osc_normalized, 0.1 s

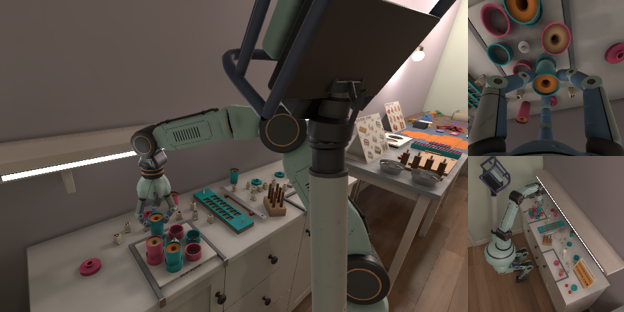R 443 294 113, 1 0 -100, 72 69 1, 39, tips 0 -28 146, 24 14 146, -24 14 146. Base. Camera -148 510 573, 70 -61 -38, -64 -76 5

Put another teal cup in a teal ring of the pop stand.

[0.005, 0.004, -0.041, 0.000, 0.000, 0.000, 0.66, 0.000, 0.000, 0.000, 0.000, 0.000, 0.000, 0.000, 0.000, 0.000, 0.000, 0.000, 0.000]
